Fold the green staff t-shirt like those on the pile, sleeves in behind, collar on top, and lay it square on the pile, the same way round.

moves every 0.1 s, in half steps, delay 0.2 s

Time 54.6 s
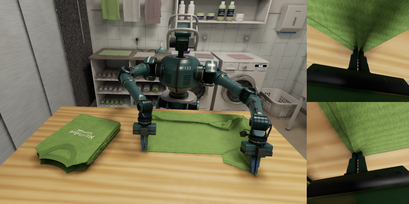C527 R495655416499596472600500497004e464587498 L615655383499595468600500497004e639606471

L502508499
hold
hold
L502510499
R502508499
hold
hold
L502508499
hold
R500510500
hold
L502510499
R502508499
hold
hold
R502510499 L502508499
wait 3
L502510499
hold
R502508499
hold
hold
R502504499 L503498500503498500500
R501498502500500500500 L503488500
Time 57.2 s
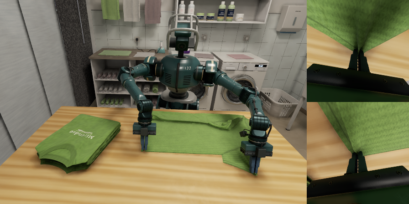C527 R495655416499596472600500497004e465587498 L615655383499595468600500497004e639606471

R501494502497500500500 L500480500
R500492500 L498476501
R500490500497500500500 L500474503
R501488502496500501500 L501474504
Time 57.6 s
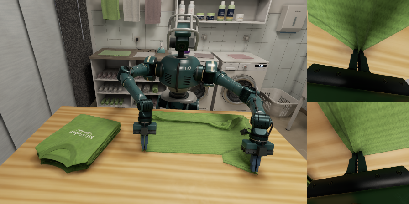C527 R495655416499596471600500497004e464587498 L615652383499595469600500498004e639605471

R500488503496500501500 L501472507
R498488504496500501500 L501472507
R498488504496500501500 L500472510
R501488504496500498500 L500470513
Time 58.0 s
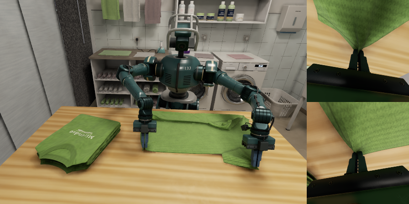C527 R496652417499595469600500497004e462585499 L615647384499595469600500498004e640603472

R501488507496500498500 L501468517
R501486507496500501500 L501468517
R499486508496500501500 L502466522502500499500
R500486510496500501500 L500468523
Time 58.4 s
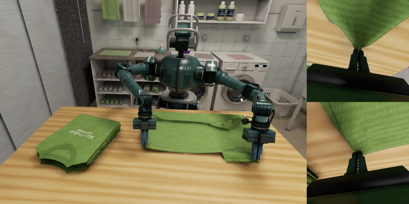C527 R495649418500594465600500497004e460583501 L615639388499595469600500498004e643600473

R499486511496500501500 L500468526
R502486512496500501500 L501468530
R500486513494500499500 L500468533
R500486513494500499500e488494507 L502468534e524484514
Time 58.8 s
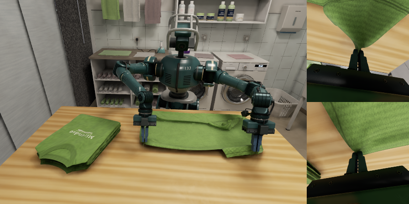C527 R495646420499593462600500498004e457580503 L615632393500595470600500498004e647598475

R500488516496500501500e487486513 L501470537
R501488517496500501500e488482514 L501472540
R500486516494500499500 L501474543503500500500
R501488517494500499500 L500474546
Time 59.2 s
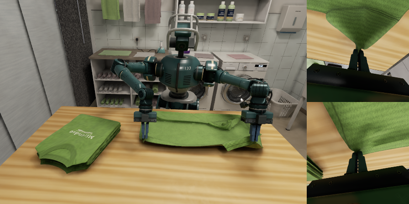C527 R496643423499591458600500498004e454577506 L616625401500595470600500498004e652595478

R499488518494500499500 L502476547
R501488520494500502500 L503478549
R501490520494502502500 L501480550
R501492520494502499500 L500484551
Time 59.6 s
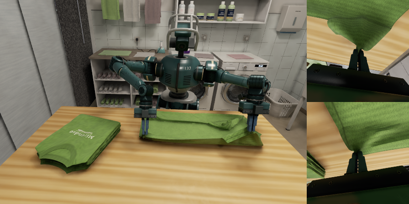C527 R496640427499589454600500498004e451574509 L616619411500595470600500498004e657594482

R501494520494500499500 L500486551
R501492520494500499500 L501490553
R501492520496500501500 L502492554503500500500
R499496521496500501500 L501494553
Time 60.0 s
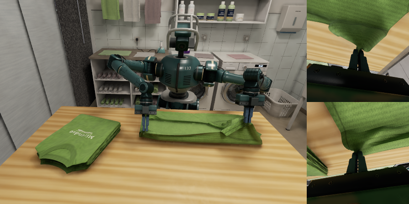C527 R496638432499587450600500497004e448572513 L616616422500595470600500498004e663594487

R501498520493500501500 L500498551
R501498520493500501500 L501502553
R501498520494500499500 L503504552
R501500520496500501500 L500506548
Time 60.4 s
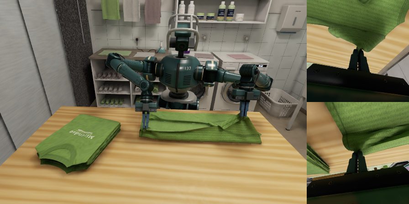C527 R496637436499584446600500497004e445571516 L616615434499596471600500498004e667594493

R499502518496500501500 L499510547
R501502517494500499500 L500512546
R501504517494500499500e493494511 L502514544503500500500
R501504517496500501500 L502516542
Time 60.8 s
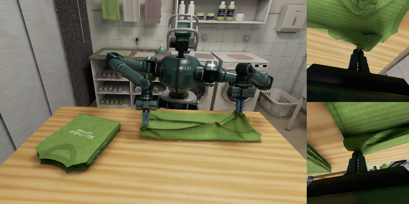C527 R496637440499582443600500498004e442571519 L616616445499596471600500498004e672595499

R500504516496500501500 L501520537
R498506514496500501500 L500522536
R500508513494500499500 L500522533
R502508512494500499500 L502522532
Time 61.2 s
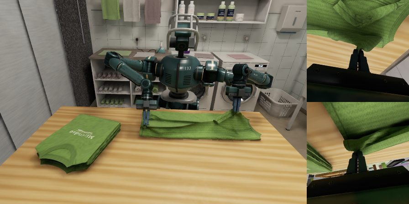C527 R496638444499580440600500498004e441570521 L616620454499596472600500498004e675596505

R500508510496500501500 L502524529
R500508510496502501500 L500526526
R499510508496502501500 L499526521
R499510508496500501500 L499526518503500500500
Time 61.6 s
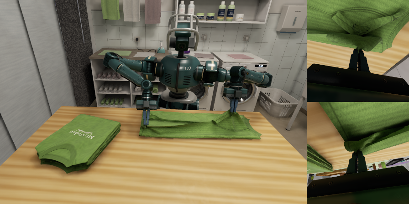C527 R496640446499577437600500498004e439571522 L617625460499596472600500498004e678596511

R501510507494500499500 L501526517
R501510504494500499500 L501528514
R501510504496500501500 L500528513
R501508504496500501500 L500526510
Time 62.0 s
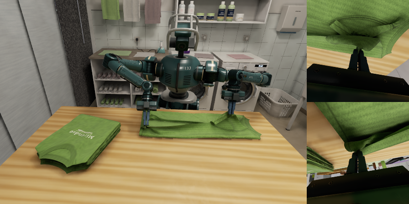C527 R496642448498575434600500497004e438573522 L616631464499596473600500498004e680596515

R500508503 L500524510
R500510503497500500500 L501522507
R500510503497500500500 L501522504
R498508501496500501500 L500522503
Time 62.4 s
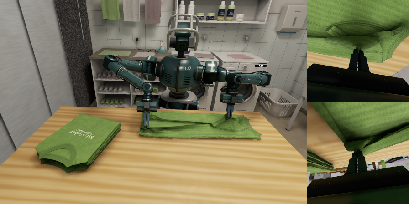C527 R496644449498573432600500497004e437575522 L616636466499596473600500498004e681597518

R498506501 L500520503
R500508500497500500500 L498518501
L500510500
L500504500
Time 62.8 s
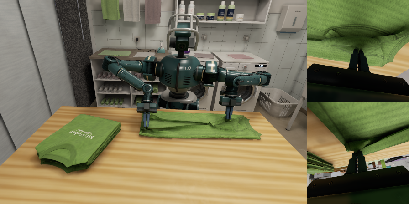C527 R496646449498571430600500497004e437577522 L617642467500596473600500498004e681597519

hold
hold
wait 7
R499500506494500502532 L500504503497500500532
R499500508488500502500 L501506504496502501500
